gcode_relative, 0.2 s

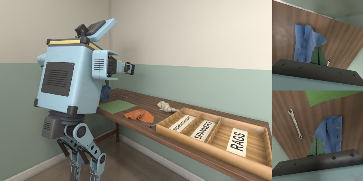R 456 59 993, 18 -6 -98, -94 29 -19, 1. L 514 260 986, 18 -6 -98, 94 -30 19, 2. Base. Camera -688 -756 1246, 90 38 -22, 40 -92 2

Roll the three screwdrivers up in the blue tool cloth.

T1 G91 G1 X-30.1 Y10.2 Z8.4 A-0.5 B-2.4 C0.0 S0.0
T2 G91 G1 X-29.7 Y9.6 Z8.7 A-0.6 B-2.4 C0.0 S0.0
